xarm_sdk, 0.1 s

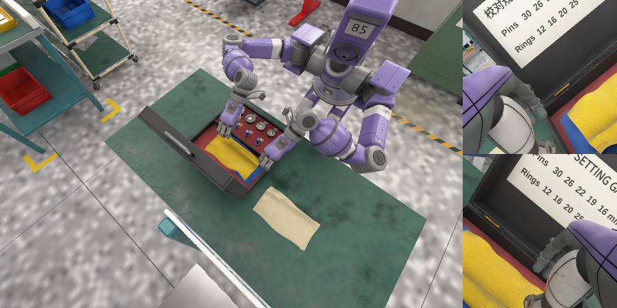R 598 -183 125, 16 2 -99, 98 14 16, 31, tips 15 24 125, 21 70 125, 4 70 125, -12 71 122. L 601 13 125, 16 -3 -99, -97 17 -16, 31, tips 15 -23 124, 21 -70 126, 4 -70 125, -13 -70 122. Base. Camera 971 151 919, -34 -30 -89, -65 76 -1
right.set_servo_cartesian([597.6, -183.4, 124.8, 170.8, 0.1, 98.2])
right.set_gripper_position(276)
right.move_thumb(14.9, 23.6, 124.6)
right.move_index(20.9, 69.9, 125.2)
right.move_middle(4.0, 69.7, 125.2)
right.move_ring(-12.4, 70.6, 121.8)
left.set_servo_cartesian([601.0, 13.2, 125.3, -170.8, -0.3, -100.0])
left.set_gripper_position(278)
left.move_thumb(15.0, -23.4, 124.2)
left.move_index(21.1, -69.7, 125.6)
left.move_middle(3.9, -69.9, 125.5)
left.move_ring(-12.6, -70.2, 121.8)
base.move(0.0, 0.0, 0.0)

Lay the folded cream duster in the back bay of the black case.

right.set_servo_cartesian([602.9, -145.7, 130.4, 172.8, 0.2, 98.1])
right.set_gripper_position(280)
right.move_thumb(14.7, 23.7, 124.6)
right.move_index(20.9, 70.0, 125.2)
right.move_middle(4.1, 70.5, 125.6)
right.move_ring(-12.4, 70.7, 121.8)
left.set_servo_cartesian([606.8, 51.4, 130.6, -172.9, -0.1, -100.0])
left.move_thumb(15.1, -22.6, 124.3)
left.move_index(21.4, -69.9, 125.0)
left.move_middle(3.8, -70.3, 125.7)
left.move_ring(-12.3, -70.0, 121.1)
base.move(-0.1, 0.1, 0.0)
